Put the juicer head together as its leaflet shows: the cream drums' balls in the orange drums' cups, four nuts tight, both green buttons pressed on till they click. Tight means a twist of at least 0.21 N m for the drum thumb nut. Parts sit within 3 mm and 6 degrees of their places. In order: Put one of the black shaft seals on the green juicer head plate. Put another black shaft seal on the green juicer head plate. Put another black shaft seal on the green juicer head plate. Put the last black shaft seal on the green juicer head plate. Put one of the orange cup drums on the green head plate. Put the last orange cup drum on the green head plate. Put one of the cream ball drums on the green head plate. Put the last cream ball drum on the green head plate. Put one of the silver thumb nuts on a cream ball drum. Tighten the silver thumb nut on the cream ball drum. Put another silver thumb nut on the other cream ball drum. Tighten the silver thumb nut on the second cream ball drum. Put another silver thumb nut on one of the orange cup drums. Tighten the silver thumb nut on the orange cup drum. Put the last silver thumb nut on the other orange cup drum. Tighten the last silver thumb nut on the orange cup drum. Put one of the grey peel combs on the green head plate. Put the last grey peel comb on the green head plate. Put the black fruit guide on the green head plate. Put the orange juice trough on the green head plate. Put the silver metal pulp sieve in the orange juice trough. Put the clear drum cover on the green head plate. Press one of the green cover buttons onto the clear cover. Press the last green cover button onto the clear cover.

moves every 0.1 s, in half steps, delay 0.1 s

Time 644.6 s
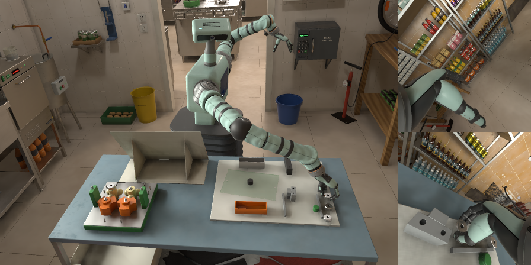C532 R611745502500600500578500438023t513522604i520557605m505557605e525672527 L614670745500600500404500527081t513510603i518411604m503411605e534657785

R498476502i499495499
R498472502t501509498m500496498
R498474500t501510498i499494499m500495498
R498484500t501511498
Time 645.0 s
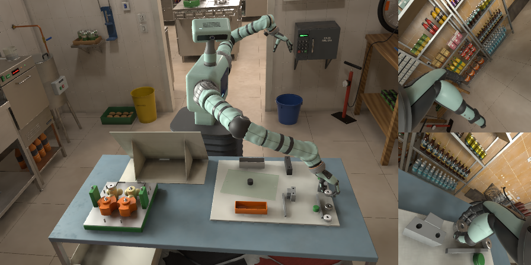C532 R611741502500600500578500438023t513522604i520557605m505557605e524670527 L614670745500600500404500527081t513510603i518411604m503411605e534657785

hold
hold
hold
R478486500
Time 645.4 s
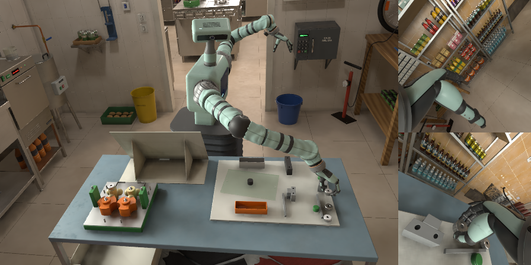C532 R611740502500600500578500438022t513522604i520557605m505557605e524669526 L614670745500600500404500527081t513510603i518411604m503411605e534657785

R458474499
R436468498
R422468497
R412468496
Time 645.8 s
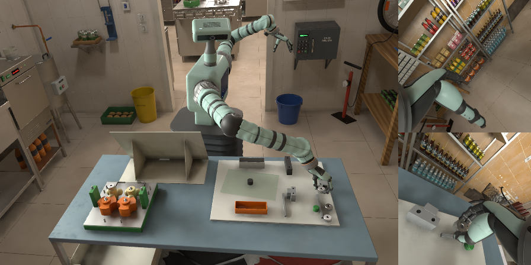C532 R601735501500600500578499438022t513522604i520557605m505557605e516664523 L614670745500600500404500527081t513510603i518411604m503411605e534657785

R408470496500498502500
R412472496
R420474496
R432476497
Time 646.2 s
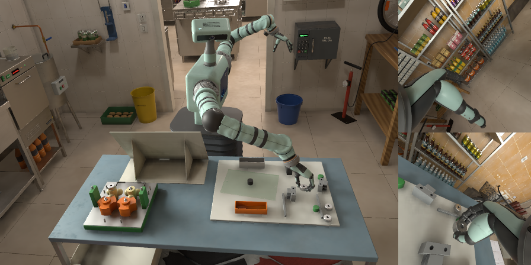C532 R585730500500600499579499438022t513522604i520557605m505557605e498655520 L614670745500600500404500527081t513510603i518411604m503411605e534657785

R442480498502498500500
R454484497
R468488498
R484492501
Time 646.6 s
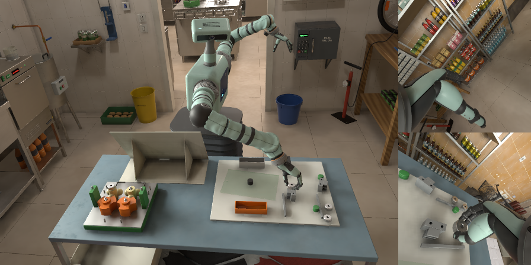C532 R572725499500600500579499439022t513522604i520557605m505557605e487650521 L614670745500600500404500527081t513510603i518411604m503411605e534657785

R494496502
hold
hold
hold
B496499500
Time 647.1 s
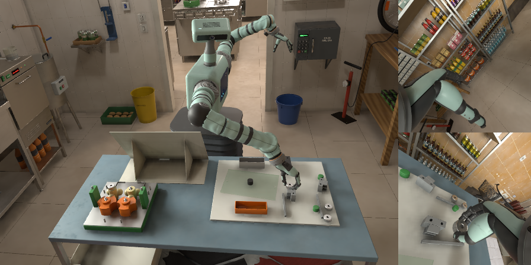C532 R570725499500600500579500439022t513522604i520557605m505557605e485649521 L614670745500600500404500527081t513510603i518411604m503411605e534657785

B489498500
B480498500
B472497499
B465495499
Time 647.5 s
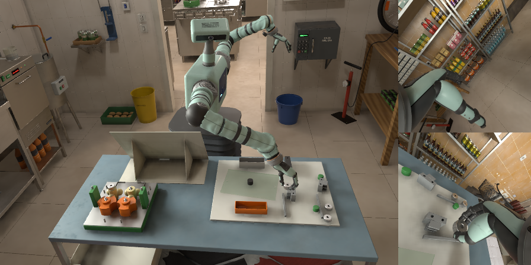C532 R567726500500600500579500439022t513522604i520557605m505557605e480648522 L611670745500600500404500527081t513510603i518411604m503411605e529657785

B457494499
B451494499
B446493499
B441492499
